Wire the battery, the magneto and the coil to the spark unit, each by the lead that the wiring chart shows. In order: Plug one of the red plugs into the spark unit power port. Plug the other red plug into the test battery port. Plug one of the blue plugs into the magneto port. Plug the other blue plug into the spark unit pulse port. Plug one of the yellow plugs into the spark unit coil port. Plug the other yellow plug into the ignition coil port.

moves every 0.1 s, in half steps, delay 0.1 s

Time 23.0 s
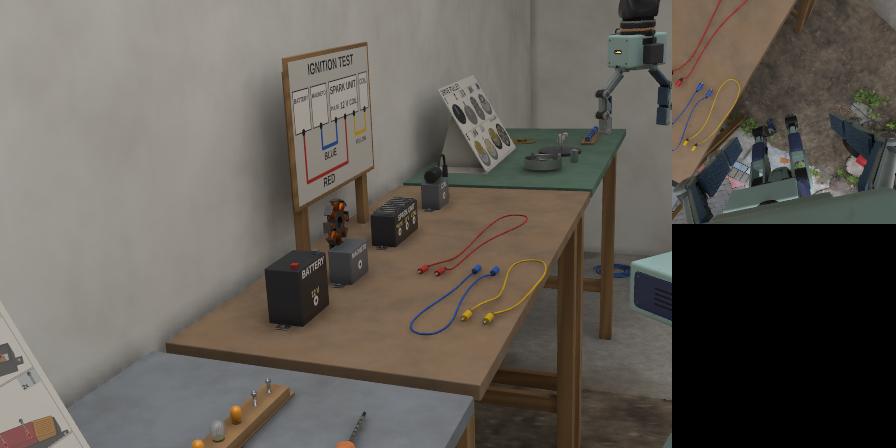C516 R645577640501600500590499545138e650484555

hold
B501499502
B504495507
B507491515
B511486523
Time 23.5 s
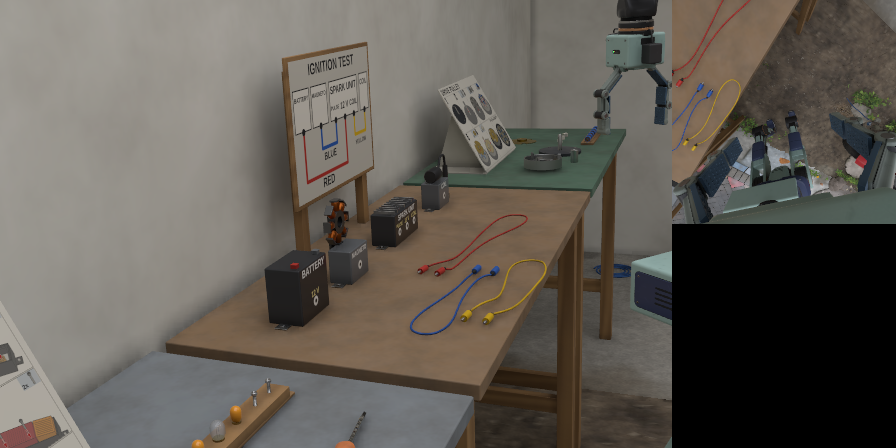C516 R644576641501600501589499546138e651484556

B514482530
B518478536
B521474542
B524471547
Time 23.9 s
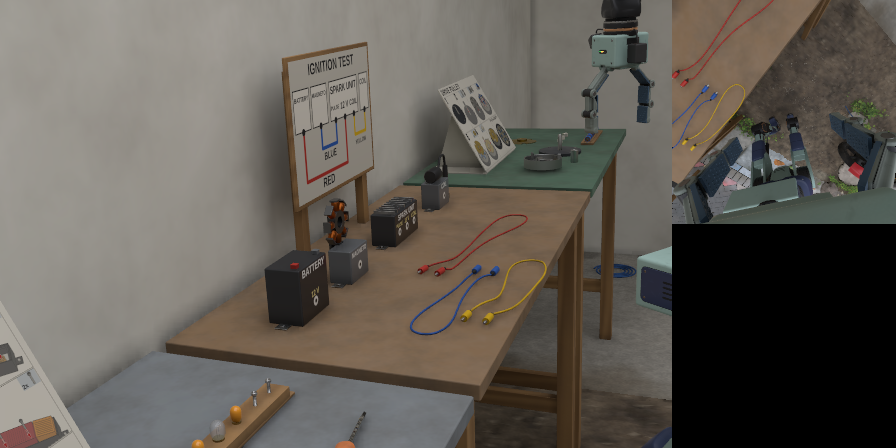C516 R638577649501600501584499554138e653484564

B526469552
B527467555
B528466557
B530465559
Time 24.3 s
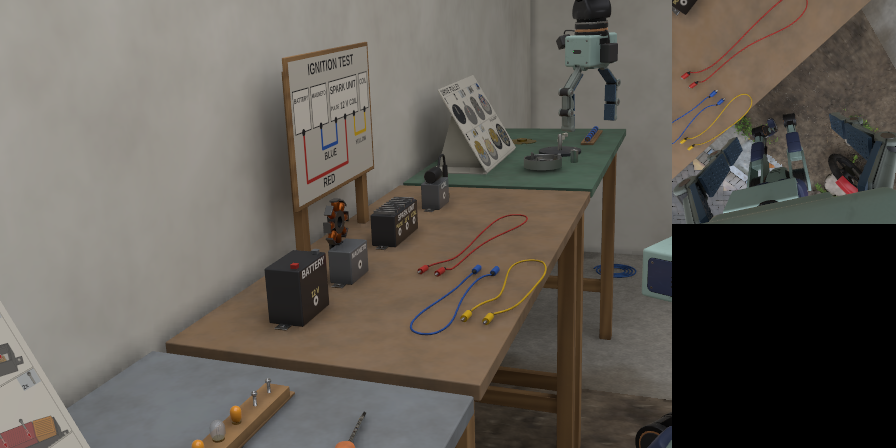C516 R627577662501600501574499567138e655484579

B531464559
B529465558
B528466557
B527467555
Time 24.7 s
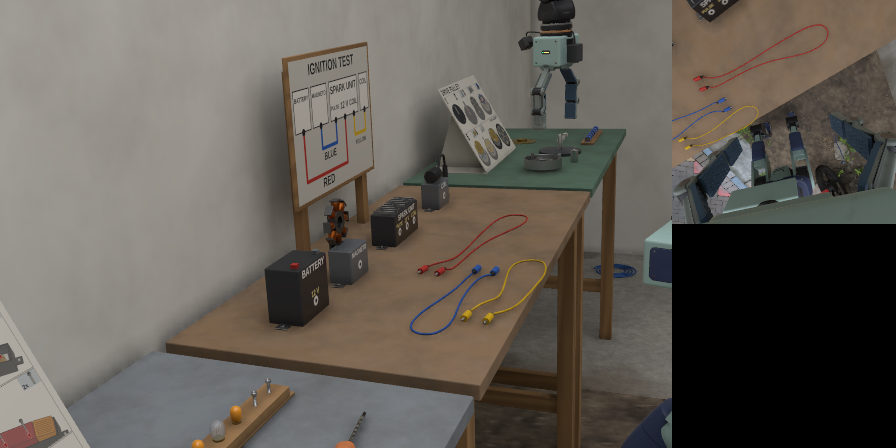C516 R613577674501600501561499579138e655484598

B527469552
B524472547
B521474543
B518477538
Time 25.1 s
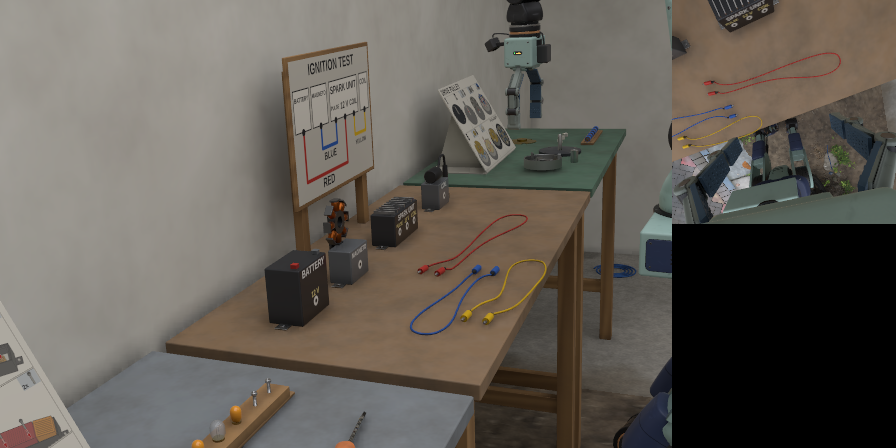C516 R598577681501600501548499588138e652484613

B515481530
B512486523
B508490517
B504494510
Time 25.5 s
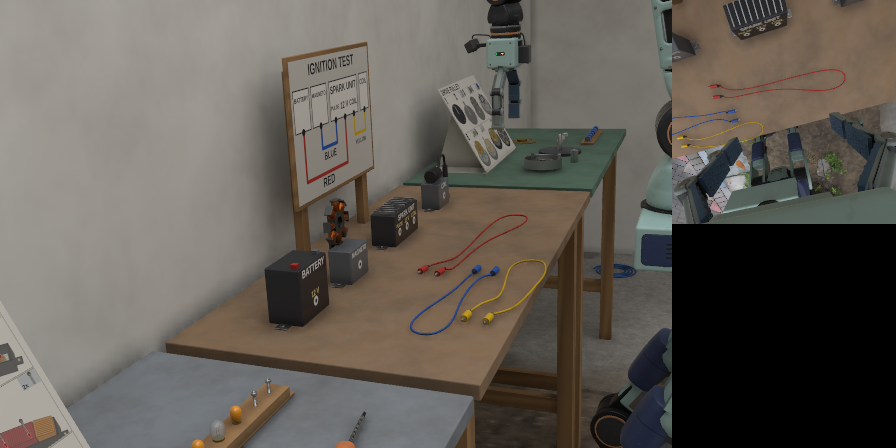C516 R590577685500600501540499591138e649484622

hold
hold
hold
hold
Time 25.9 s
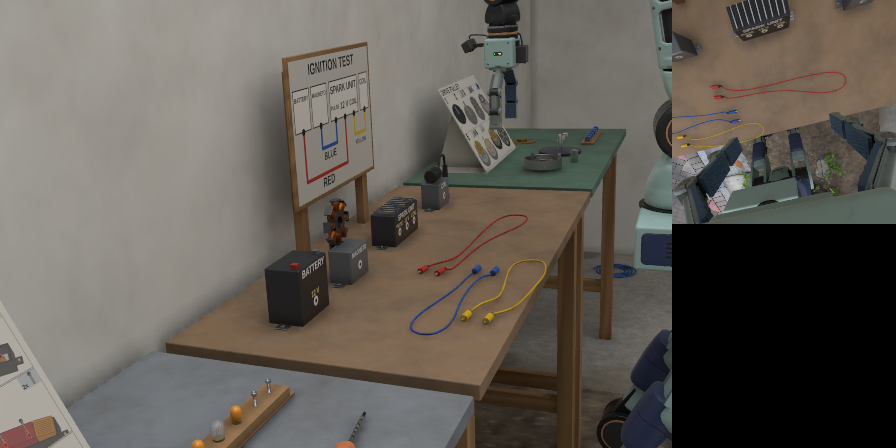C516 R589577685500600501539499592138e649484624

hold
R486516489501492501460
R468534475502482504460
R448554461502468507460
R435566452502454510460
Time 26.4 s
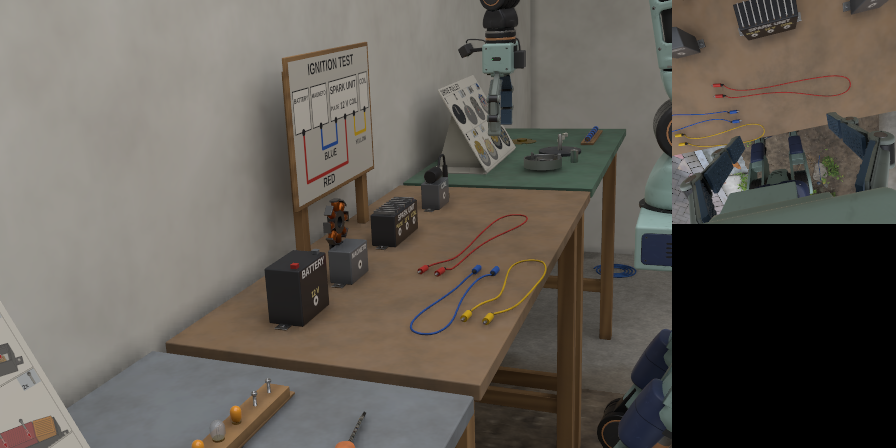C516 R586580682499600501533499594126e648484624

R432570449502444513460
R434568450502440516460
R438562455499440516460
R438564455496438516460
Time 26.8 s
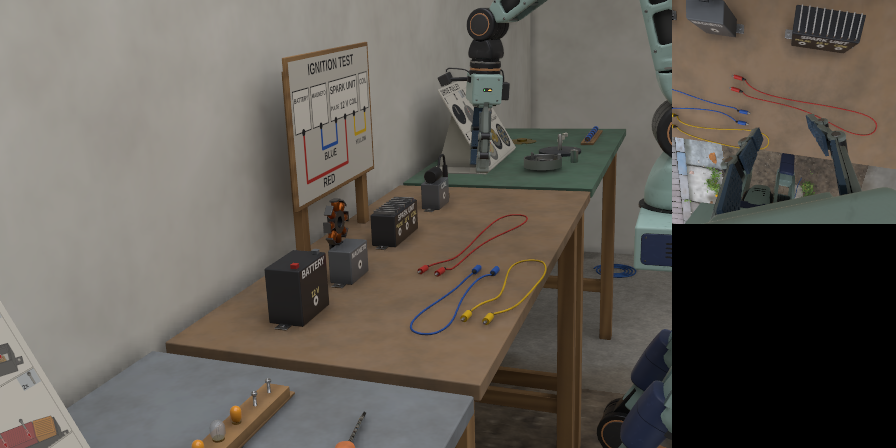C516 R570597670489599499489499599063e639486625

R438564455495438517471
R440564456493438516500
R437564453493438513500
R435566452492442511500
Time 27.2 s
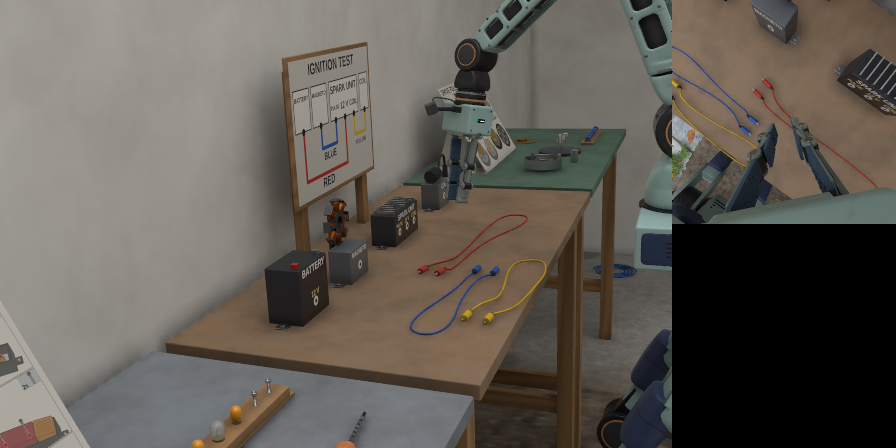C516 R557611660482598488445500583026e626490630

R437564453492450511500
R445558459492460509500
R460542470494474506500
R474526481497486503500
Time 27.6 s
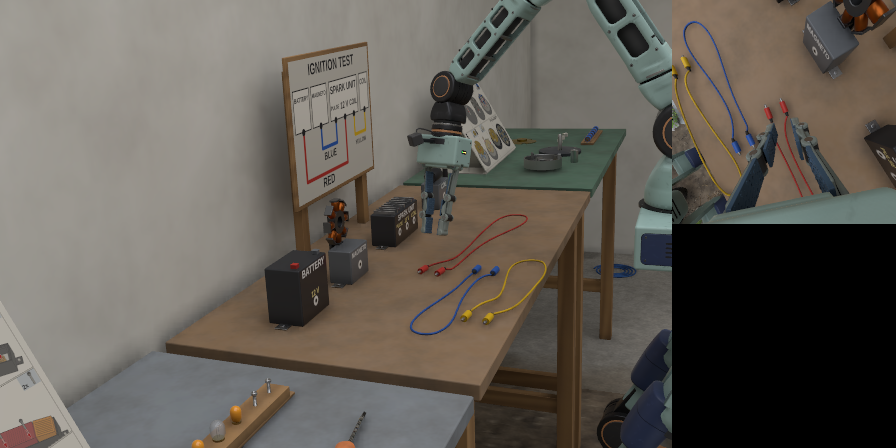C516 R545623651483596477421500562026e615497636

R487510490
hold
hold
hold
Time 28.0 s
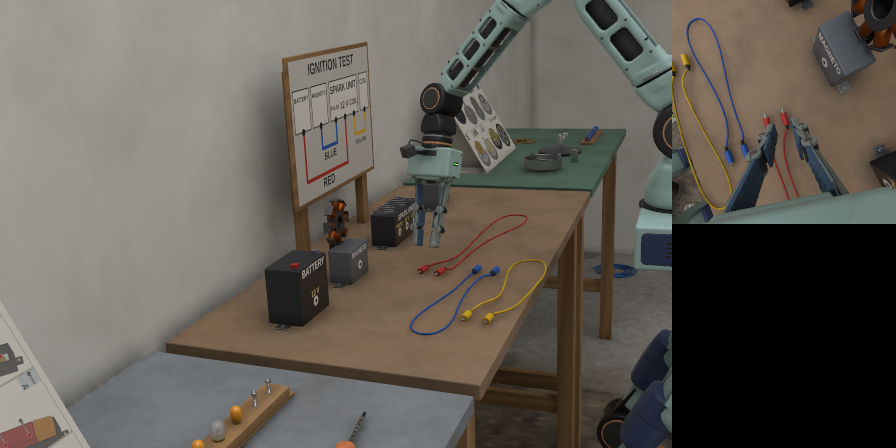C516 R542627649483595475417500556026e611500638

R499514499499498501500
R494528497499496501500
R494540497500494500500
R496540496501494501500
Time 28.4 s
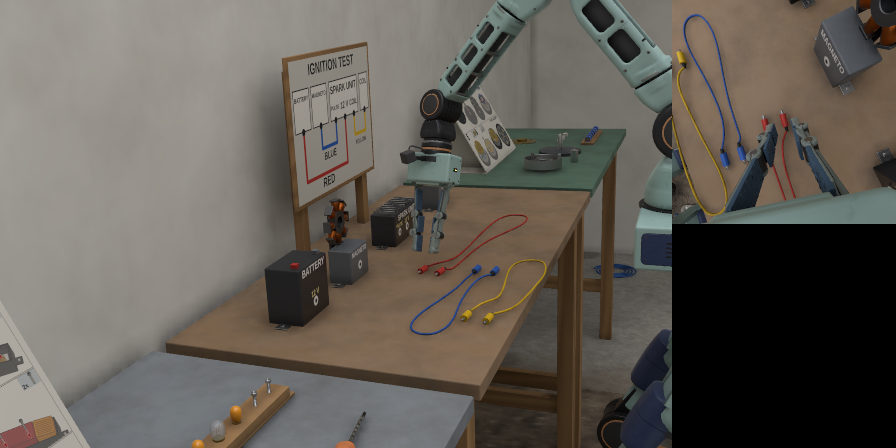C516 R541631648483595474416500555026e609501639

R499532499
R500522500
hold
R500502500
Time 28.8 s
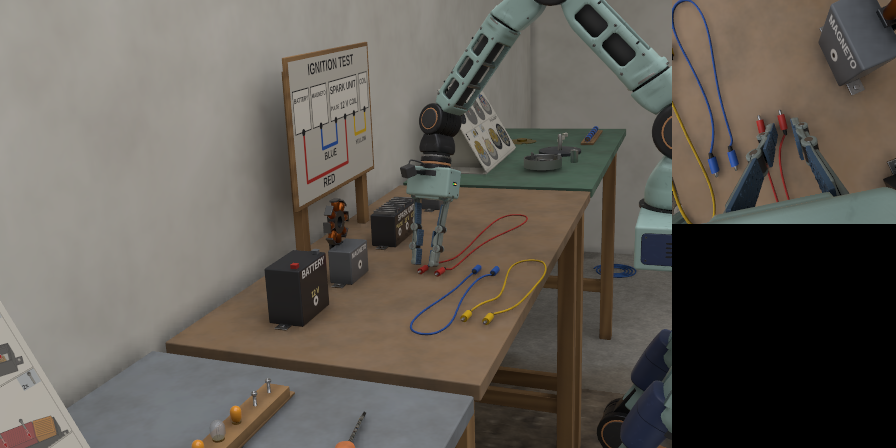C516 R541637648483595474415499553026e606505642

hold
R500500500
hold
R497504497
R497508494
R497510494
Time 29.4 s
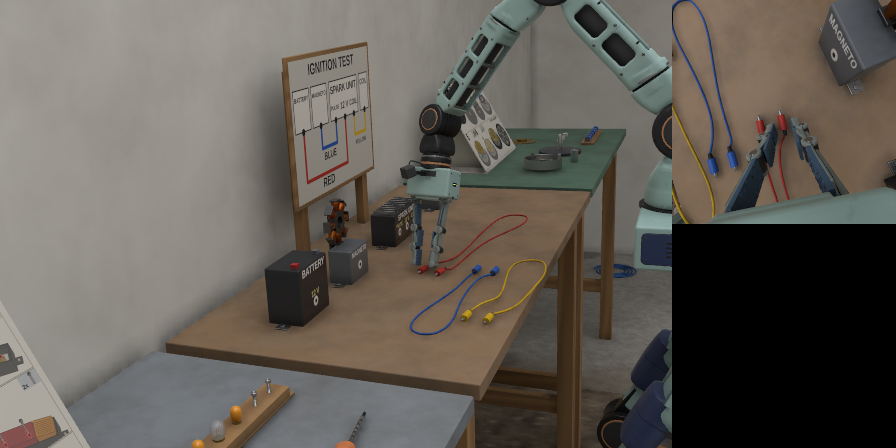C516 R541638648483595474415499553027e605505642

R497508494
R497508494
R500500500
hold
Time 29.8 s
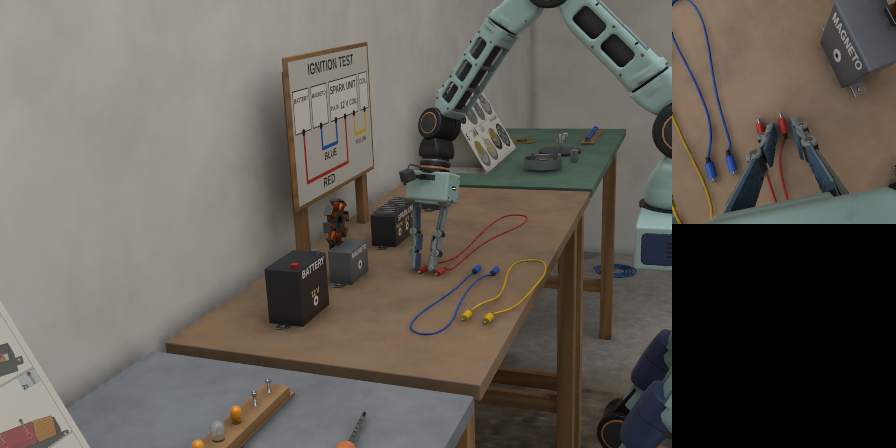C516 R540639647483595474415499553026e604506642

hold
hold
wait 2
R500500500500500500473
R500502500
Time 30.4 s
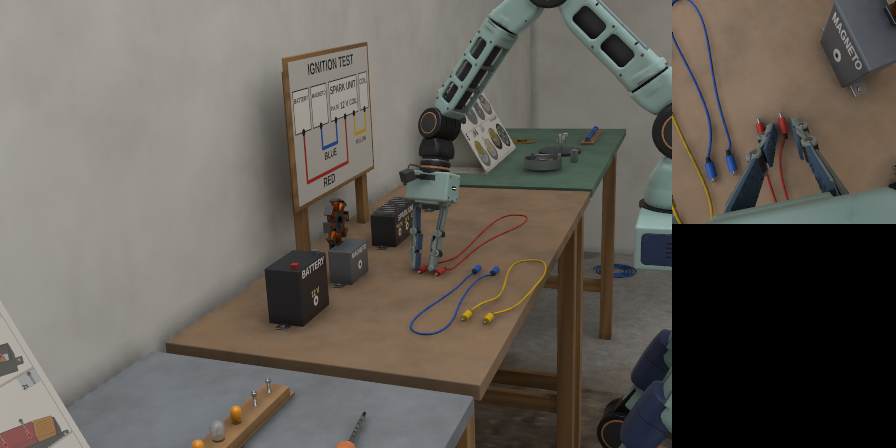C516 R540639647483595474415499553026e604506642

hold
hold
hold
hold
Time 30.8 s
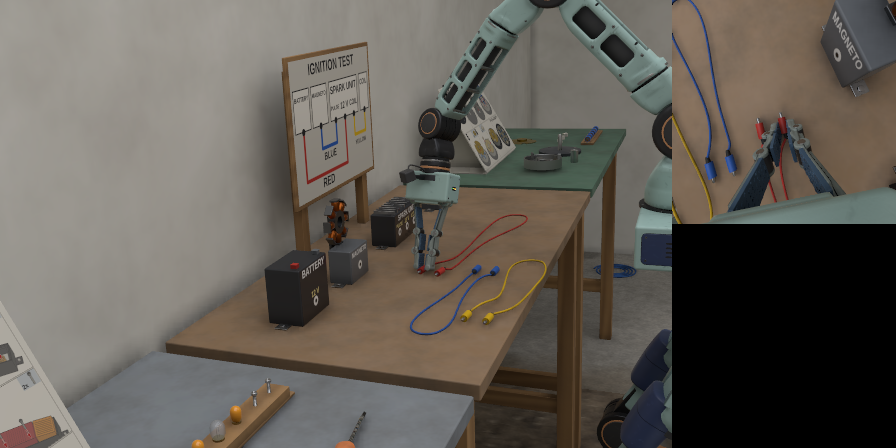C516 R540639647483595474415499553012e604506642

R501478501
R504454507500504500500
R512440525500522500500
R519440543497542500500
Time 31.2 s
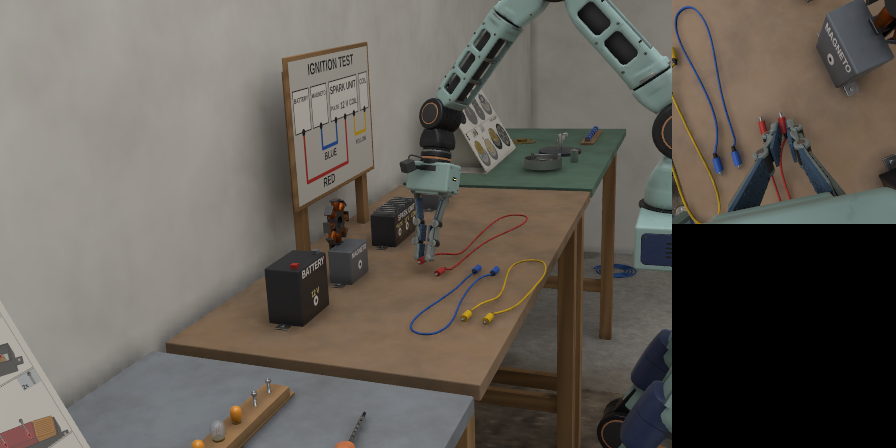C516 R541633648482595475417499556011e607503641

R527458556497554500500
R530480562499558499500
R528494563499560499500
R527496562500562500500
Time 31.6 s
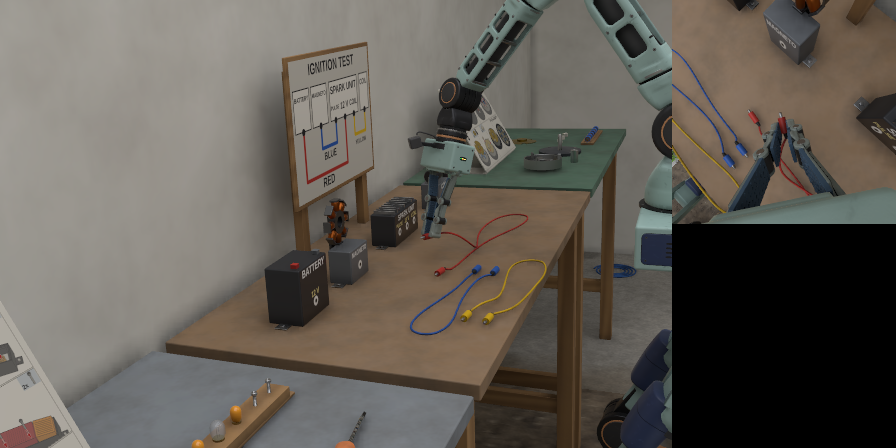C516 R546625661473595483446500584011e616497639

R528498557500562500500
R527500559500562500500
R525504560500560500500
R525504563500560500500
